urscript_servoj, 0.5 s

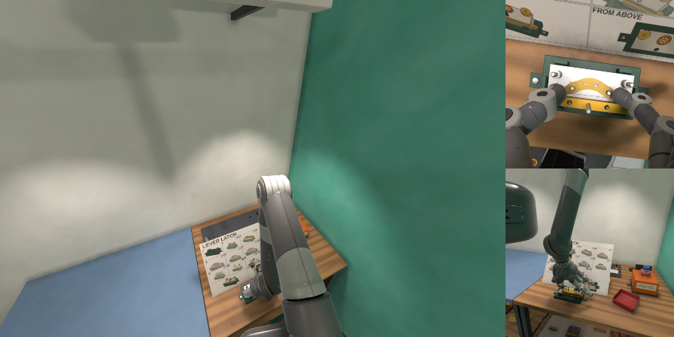R joints -2 64 4 138 9 -50 89, 410 66 66, 35 13 -93, 36 -93 1, 55, tips 0 -40 176, 30 123 158, 0 38 178, -30 118 162. Torso joints 981. Base. Camera 28 143 1069, 82 -13 -56, -15 -99 0
servoj([-0.0319, 1.1169, 0.0653, 2.4111, 0.1539, -0.8803, 1.5536])
rq_move(162)
set_thumb([0.000, -0.040, 0.176])
set_index([0.030, 0.123, 0.158])
set_middle([0.000, 0.038, 0.178])
set_ring([-0.030, 0.118, 0.162])
set_torso([0.981])
set_base([0.000, 0.000, 0.0000])

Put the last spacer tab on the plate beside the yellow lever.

servoj([-0.0541, 0.9933, 0.0665, 2.4382, 0.1257, -0.6942, 1.5170])
rq_move(159)
set_thumb([0.000, -0.041, 0.176])
set_index([0.030, 0.125, 0.158])
set_middle([0.000, 0.039, 0.178])
set_ring([-0.030, 0.124, 0.156])
set_base([0.000, 0.000, -0.0003])
